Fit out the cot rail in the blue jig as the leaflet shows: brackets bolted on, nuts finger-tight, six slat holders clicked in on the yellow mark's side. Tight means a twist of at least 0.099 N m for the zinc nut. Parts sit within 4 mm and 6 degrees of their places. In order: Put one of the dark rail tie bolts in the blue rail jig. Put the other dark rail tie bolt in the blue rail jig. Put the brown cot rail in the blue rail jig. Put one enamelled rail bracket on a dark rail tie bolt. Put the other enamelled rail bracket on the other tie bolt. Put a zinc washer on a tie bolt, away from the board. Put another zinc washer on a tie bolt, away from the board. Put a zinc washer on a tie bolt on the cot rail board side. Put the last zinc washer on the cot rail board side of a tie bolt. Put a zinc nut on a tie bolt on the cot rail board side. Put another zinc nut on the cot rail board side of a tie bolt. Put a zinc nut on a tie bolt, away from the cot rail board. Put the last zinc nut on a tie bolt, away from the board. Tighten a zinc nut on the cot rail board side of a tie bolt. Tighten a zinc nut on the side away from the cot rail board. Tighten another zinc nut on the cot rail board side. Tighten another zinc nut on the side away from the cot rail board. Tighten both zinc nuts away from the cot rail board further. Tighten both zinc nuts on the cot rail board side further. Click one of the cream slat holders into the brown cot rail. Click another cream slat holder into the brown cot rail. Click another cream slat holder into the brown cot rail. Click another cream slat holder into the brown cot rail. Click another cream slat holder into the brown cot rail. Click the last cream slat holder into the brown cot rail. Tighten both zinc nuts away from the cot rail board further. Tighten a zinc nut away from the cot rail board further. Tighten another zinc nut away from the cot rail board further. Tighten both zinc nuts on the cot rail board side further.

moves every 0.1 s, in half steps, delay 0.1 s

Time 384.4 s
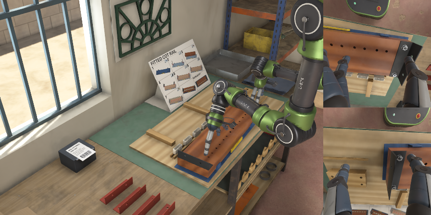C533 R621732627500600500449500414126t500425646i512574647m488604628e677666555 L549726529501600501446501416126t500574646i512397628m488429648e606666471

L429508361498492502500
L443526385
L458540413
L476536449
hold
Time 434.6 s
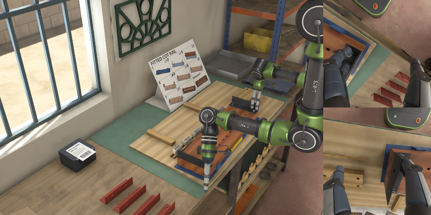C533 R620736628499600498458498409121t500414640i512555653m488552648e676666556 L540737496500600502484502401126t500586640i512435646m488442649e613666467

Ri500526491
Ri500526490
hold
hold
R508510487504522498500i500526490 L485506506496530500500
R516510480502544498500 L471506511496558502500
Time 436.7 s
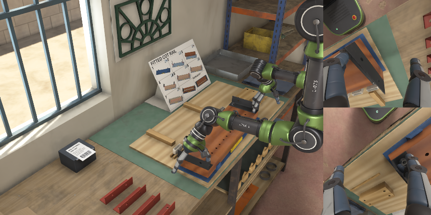C533 R629737619500600500406500466126t500414640i512571649m488554646e676666557 L528737508501600500406501466126t500586640i512448648m488426646e614666466

R502496500500498500500i500499499 L498496496500498502500
R502488504500492500500i500501498 L499488492500492502500
R499480512500478500500i500503498 L504480484500478502500
R492474521500458500500i500504498 L509474475500458502500i500513500
R485476528500440500500i500502500 L518476466500440500500
R478482534502428500500i500500501 L525482461498428500500
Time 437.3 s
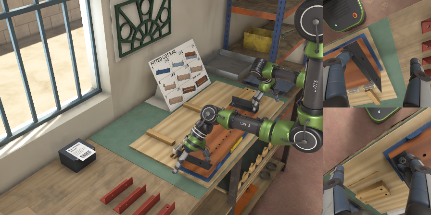C533 R628735620500600500411500455126t500414640i512572647m488553647e676666556 L528735506500600501411500455126t500586640i512449649m488426646e614666466

R474488531502424500500m500492500 L528488463498426498500
R473494527502426500500m500493500 L528494467498428500500
R478496520502442500500 L523496474498444500500
L516498484498466500500
R496498504
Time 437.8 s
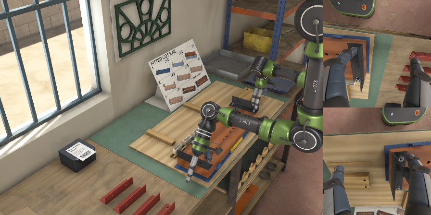C533 R622732627501600500445500417126t500414640i512572648m488549647e677666556 L533732500500600501444500417126t500586640i512452648m488426646e614666466

hold
hold
hold
R502500500500500500500 Li500489500m500508501
Li500491501
Li500490501m500508501
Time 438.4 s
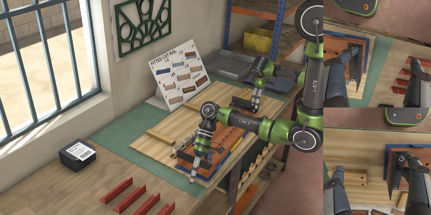C533 R622732627500600500450501414126t500414640i512572648m488549647e677666555 L534732499500600500450500413126t500586640i512452649m488428646e614666466

L500500498500500500500i500490500m500508500
Li500489499m500508500
Li500488498m500508500
L502498500i500488497m500507499
Li500490497
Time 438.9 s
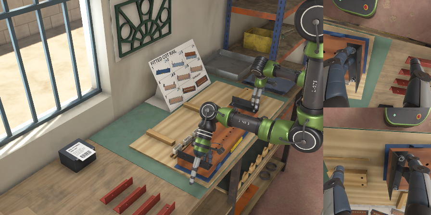C533 R622732627500600500450500414126t500414640i512572648m488549647e677666555 L534732499500600500450500414126t500586640i512434649m488441647e614666466

R502498498 Li500493498
hold
hold
Ri500500498m500510501
Rm500508501
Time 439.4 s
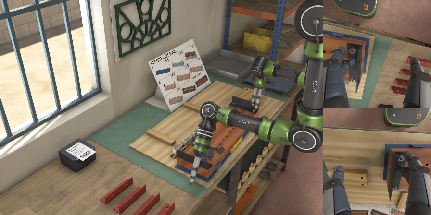C533 R622732627500600500450501414126t500414640i512572648m488549647e677666555 L534732499500600500450500414126t500586640i512424646m488446646e614666466

Ri500499499m500509501
Ri500495500m500509500
Ri500493501m500509500
Ri500493500m500509499
Ri500493500m500509499
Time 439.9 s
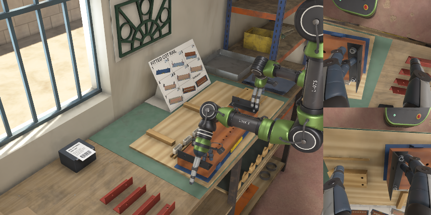C533 R622732627500600500450501414126t500414640i512566647m488564648e677666555 L534732499500600500450500414126t500586640i512424646m488446646e614666466

Ri500493500m500508499
Ri500492500m500508499
Ri500493499m500506499
hold
hold
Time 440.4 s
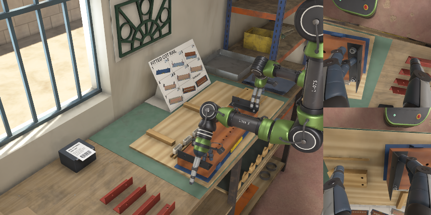C533 R622732627500600500450501414126t500414640i512555647m488575646e677666555 L534732499500600500450500414126t500586640i512424646m488446646e614666466

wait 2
R496504502500488500500
R489510505500476502500
R485514506500468502500
R483516506500468502500
R489520505500474500500
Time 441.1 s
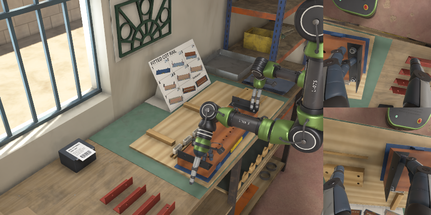C533 R620734628500600500461500408126t500414640i512554646m488576646e677666555 L534732499500600500450500414126t500586640i512424646m488446646e614666466

R494524503500484500500
R498518500
hold
Ri500500501
hold
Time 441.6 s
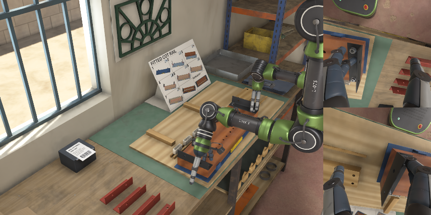C533 R618737629500600499470499405126t500414640i512554646m488576646e677666556 L534732499500600500450500414126t500586640i512424646m488446646e614666466

Ri500500502
hold
Ri500504502m500496500
R500504498502500500500m500494501
Ri500504502m500494501
R500506498i500506501m500492501
Ri500509500m500492501
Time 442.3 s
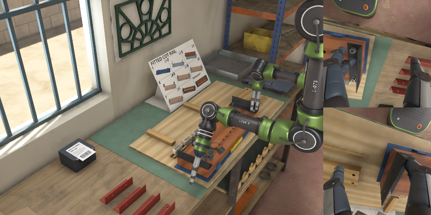C533 R618737629500600499471499404126t500414640i512554648m488571647e677666556 L534732499500600500450500414126t500586640i512424646m488446646e614666466

Ri500513499m500492501
Ri500517497m500489501
Ri500522494m500487501
Ri500526492m500485502
Rm500483501
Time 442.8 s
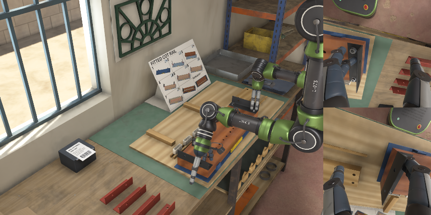C533 R618737629499600498471498404126t500414640i512557650m488563647e676666556 L534732499500600500450500414126t500586640i512424646m488446646e614666466

Ri500525492m500480502
Ri500525492
hold
hold
R513508489502528498500
R526508483502552498500
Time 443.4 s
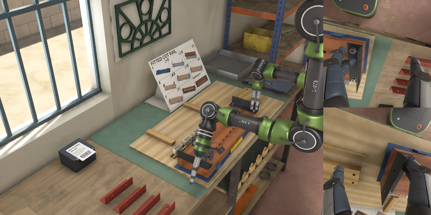C533 R618737629499600498471498404126t500414640i512557649m488563646e676666556 L534732499500600500450500414126t500586640i512424646m488446646e614666466

R535506476504570498500
R534506470504576498500i500511498
R530506467502580498500i500513498m500490501
R526506465502580498500i500514497
R526504465502580496500i500512496
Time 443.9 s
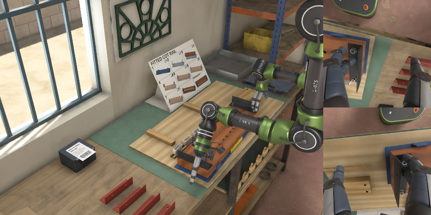C533 R624737625498600499434498425126t500414640i512568647m488551648e677666556 L534732499500600500450500414126t500586640i512424646m488446646e614666466

R526504467501574494500i500508497
R521502472500556496500i500502500 Lm500500501
R516500482500536496500i500497502
R511498489500518496500i500495502
hold
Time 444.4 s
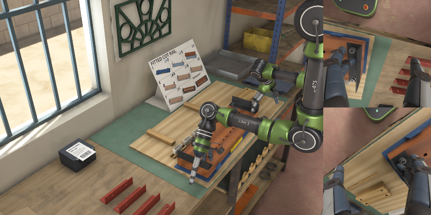C533 R628737619498600500407498463126t500414640i512577645m488552648e676666556 L534732499500600500450500414126t500586640i512424646m488446647e614666466

hold
Rm500489500 Lm500500499
Rm500487500
Rm500485500
R504496502500498500500
R504488504500492500500
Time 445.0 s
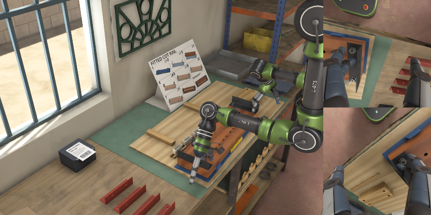C533 R628737619499600500406499466126t500414640i512574646m488551648e676666556 L534732499500600500450500414126t500586640i512424646m488446646e614666466

R501480512500478500500
R495474524500460500500
R486476533502442500500
R480482538502428500500
R476488536502424500500
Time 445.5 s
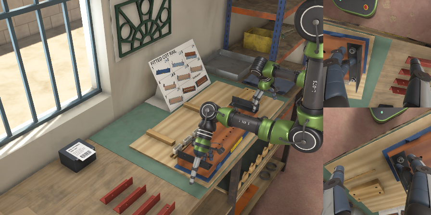C533 R626733622500600499418499443126t500414640i512574646m488549648e677666556 L534732499500600500450500414126t500586640i512424646m488446646e614666466

R474492533502428500500
R479494526502444500500
R488496515502466500500
R495498507
hold
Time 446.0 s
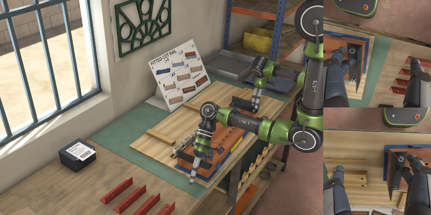C533 R622732627501600499449500414126t500414640i512574646m488548648e677666556 L534732499500600500450500414126t500586640i512424646m488446646e614666466

R502498502502500502500
hold
hold
R481496512 L486496517
R457494523 L468496537
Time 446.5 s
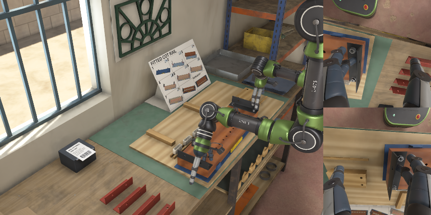C533 R621732627500600500450500413126t500414640i512574646m488547648e677666555 L534732499500600500450500414126t500586640i512424646m488446646e614666466

R433494539 L445494556
R422494550500502500500 L433496563
R419496559 L423498560
R424498564 L420500551
R439500561 L425500540
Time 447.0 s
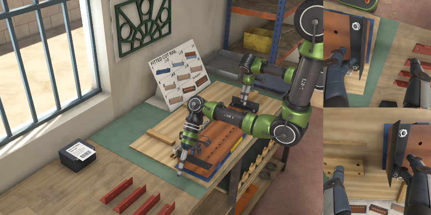C533 R607732636500600500450500414126t500414640i512574646m488543648e666666565 L521732510500600500450500414126t500586640i512424646m488446646e601666475

R452500553 L436500531
R472498537 L460498520
L481498510
hold
Lm500500501
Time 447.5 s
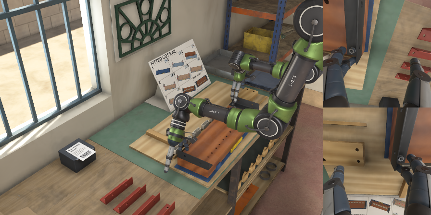C533 R598732644500600499450499414126t500414640i512574646m488548648e655663574 L510732515501600500450500414126t500586640i512424646m488446646e590664482

Lm500501501
R504498502502502500500 Lm500501501
Lm500501500
hold
hold
Ri500493500m500511500 Lm500501499
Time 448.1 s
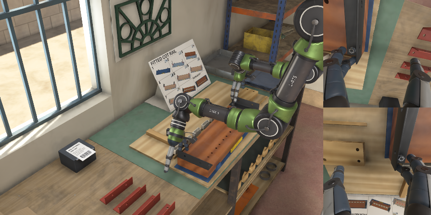C533 R598732644500600500449500414126t500414640i512574646m488548648e655663574 L510732515500600500450500414126t500586640i512424646m488446647e590664482

Ri500493501m500509501
Ri500493501m500510501
R502500498i500492500m500509500
Ri500492500m500511499
Ri500492500m500511498 Lm500499501
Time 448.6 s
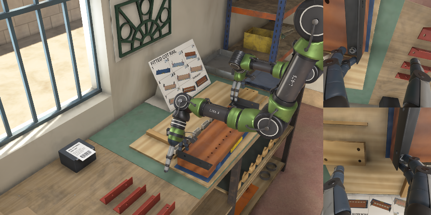C533 R599732645500600500449500414126t500414640i512563647m488560649e655663574 L510732516500600500450500414126t500586640i512424646m488447646e590664482

Ri500493499m500511498
Rm500510497
Rm500507498
Ri500499500
hold
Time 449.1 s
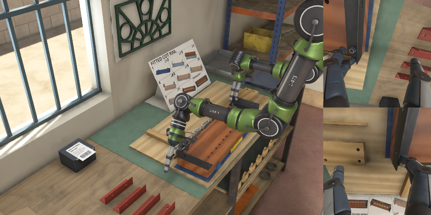C533 R599732645500600500449500414126t500414640i512555646m488575646e655663574 L510732515500600500450500414126t500586640i512424646m488445647e590664482

hold
R496502500500490500500 L506502497500490500500
R490506503500478500500 L513506495500480500500
R481510504500464500500 L519510494500466500500
R477512505500456500500 L523512493500458500500
R477512505500456500500 L523512493500456500500
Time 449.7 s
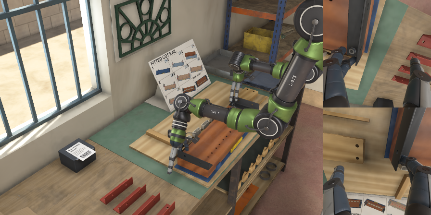C533 R596733645500600500461500408126t500414640i512555647m488576646e655663574 L512733515500600500461500408126t500586640i512424646m488445647e590664482

R481512506500462502500 L521512494500462500500
R488516503500474502500 L515516496500474500500
R494520501500484502500 L510520497500484500500
R498516500i500499500 L506516497m500501499
L502508498
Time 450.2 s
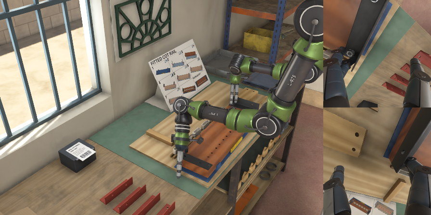C533 R593737646500600499483499402126t500414640i512554647m488576646e655663574 L516737514500600500482500402126t500586640i512424646m488445647e589664483

R500504498 Lm500502499
Ri500498501 Lm500503500
Lm500504502
Lm500505503
Li500505500m500496502
Ri500498501 Li500507501m500495502
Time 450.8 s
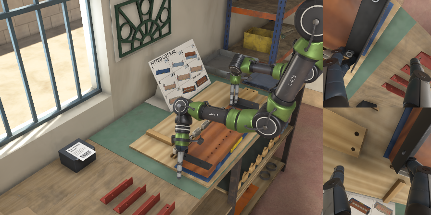C533 R593737646499600499483499401126t500414640i512554646m488576646e655663575 L516737514500600501483501401126t500586640i512424646m488445646e589664483

Li500508501m500493501
Li500511502m500490500
Ri500498501 Li500514503m500487498
Li500518503m500484496
Ri500498501 Li500521504m500483495
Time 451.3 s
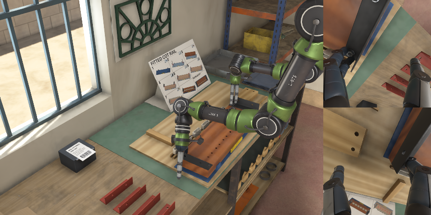C533 R593737646499600499483499401126t500414640i512554647m488576646e655663575 L516737514500600501483501401126t500586640i512430646m488437648e589664483

Li500524504m500485495
Li500526503m500492498
Ri500496501 Li500526503m500501501
Li500525502m500506503
Ri500495500 Li500522501
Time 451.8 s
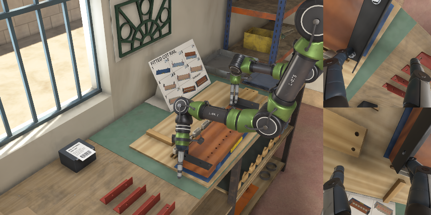C533 R593737646499600499483499401126t500414640i512555647m488576646e655663575 L516737515500600501482501402126t500586640i512442648m488419643e589664483

Li500516500
Li500508498m500502501
Ri500507501m500494501 Li500501497
Ri500503502m500492501 Li500496495
Ri500500503m500492501 Li500490496
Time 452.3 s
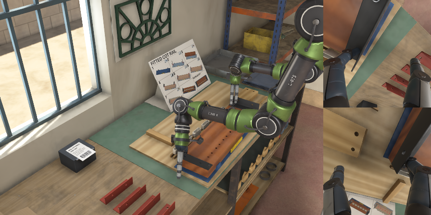C533 R593737646500600499483499401126t500414640i512554646m488575646e655663575 L516737514500600501483501401126t500586640i512454647m488425646e588664483

Ri500500503m500491501 Li500486497
Ri500501503m500487502 Li500485499
Ri500504501m500485502 Li500492502
Ri500511499m500482502 Li500498503m500501500
Ri500518496m500480502 Li500503504
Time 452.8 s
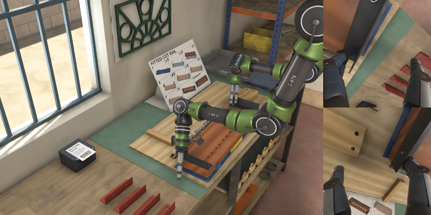C533 R593736646500600498484498401126t500414640i512553650m488565647e655663575 L516738513500600500483500401126t500586640i512446644m488425646e588664483

Ri500524493m500479501 Li500505504
Ri500526492m500479501 Li500504504
Ri500525492m500480500 Li500501503
Ri500525491m500480500 Li500497501
Ri500525491 Li500494498
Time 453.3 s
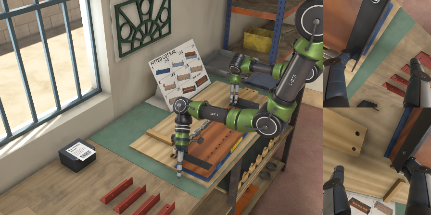C533 R593737646499600498483498401126t500414640i512558649m488557647e655663575 L516737514500600501483501402126t500586640i512451649m488426646e588664483

Rm500479500 Li500491496
Li500491494
R509506493502516498500 L492504503498516502500i500491494
R523506489502544498500 L479502508498544502500i500489495
R536506482502570498500 L466500514500568502500i500489498
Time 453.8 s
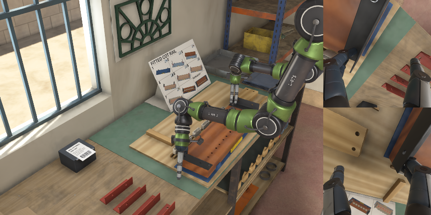C533 R593737646499600498482498402125t500414640i512557648m488556647e655663575 L515738514500600501481501402126t500586640i512448644m488426646e588664483

R543506477504584498500 L459498522500582502500i500492502m500499500
R542506470502588498500 L459498528500586502500i500501504
R538506466502590496500 L460498534500588502500i500509506
R535506462502590496500 L464500536500588502500i500509505
R529506457502590496500 L467502539500586502500i500510505
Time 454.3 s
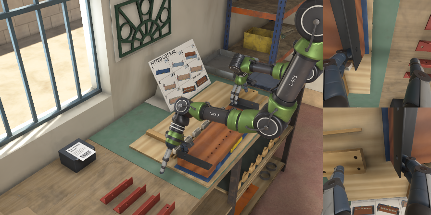C533 R601737642498600499433498426124t500414640i512557648m488556647e654663575 L508737518501600500432501427126t500586640i512444646m488425646e589664483

R521504460500576496500 L474502535500574504500i500515503m500501500
R511500471500552496500 L483500524500550504500i500518501
R506498483501528494500 L490498513502526504500i500516500
Li500509499
Li500505498
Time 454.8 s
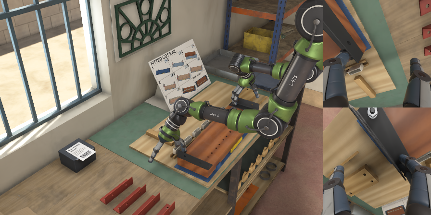C533 R606737636498600500406498465125t500414640i512557648m488556647e654663575 L504737524502600500406502466126t500586640i512448649m488426646e589664483

R500500496500502498500 L498498500500500504500i500501497
L498498500i500500496
R500500498
R500498498 Li500503498
R498492502500494498500 L500488496502494500500i500504500
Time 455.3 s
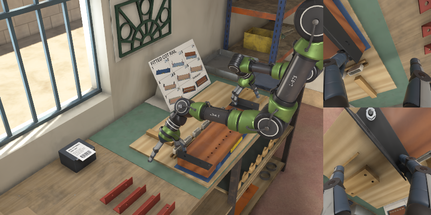C533 R606737636499600500406499467125t500414640i512557648m488556647e654663575 L503737525500600500405500467126t500586640i512446645m488426646e590664482

R497484506500486498500 L503480492502486500500i500506503
R492476515500466500500 L508474481500466500500i500508505
R489474527502450500500i500501502m500501499 L513476471500448500500i500510505
R484478534502434502500i500495504m500506498 L522480466500432500500i500510505
R480484538502426500500i500495504m500510497 L528486463500424500500i500510503
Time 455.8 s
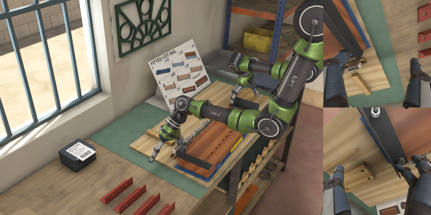C533 R604734637500600499412500452126t500414640i512580642m488549647e654663575 L504734522500600501412500453126t500586640i512447648m488426646e591665482

R476492532500424500500i500499502m500509498 L530492467498424500500i500508500
R473496523502432500500m500501500 L527496471498432500500i500501497
R480498514502454500500m500497501 L518498480498454500500i500491494
Ri500499500m500495501 Li500491494
Rm500496501 L505500494500492498500i500490494
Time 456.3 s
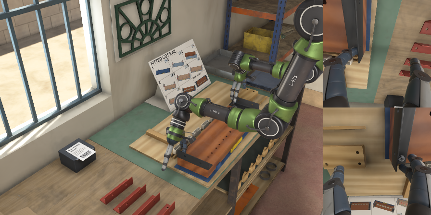C533 R599732644500600500446500416126t500414640i512576646m488557645e655663574 L510732517499600500446500416126t500586640i512451648m488426646e590664482

Li500498499m500499500
Li500502502
Li500504503
Li500500504m500509502
Li500497503
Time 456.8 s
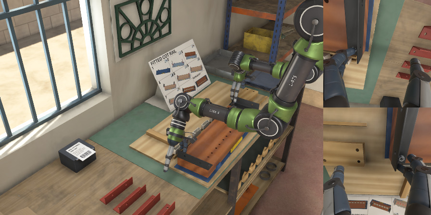C533 R598732644500600500449500414126t500414640i512575646m488553646e655663574 L510732516500600500449500414126t500586640i512445645m488425646e590664482

Li500495502m500509501
Li500492500m500508500
Li500491500m500508500
Li500491500m500508500
Li500492499m500507499
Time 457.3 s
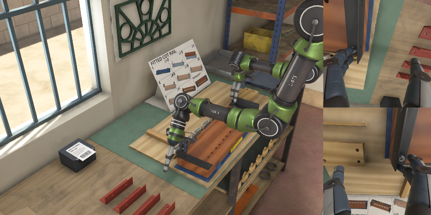C533 R598732644500600500449500414126t500414640i512575646m488553646e655663574 L510732516500600500449500414126t500586640i512437648m488438647e590664482

Li500491498
Li500493498
Lm500501500
hold
hold
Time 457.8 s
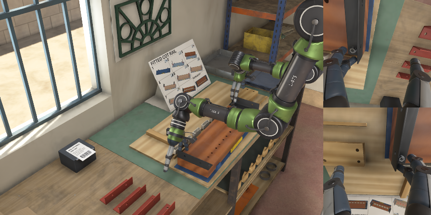C533 R598732644500600500449500414126t500414640i512575646m488553646e655663574 L510732516500600500449500414126t500586640i512425646m488446646e590664482

Ri500494501m500505502 Li500499500
Ri500493501m500507501
Ri500493501m500507501
Ri500493500m500508500
Ri500493500m500508500
Ri500492500m500508500
Ri500492499m500508499
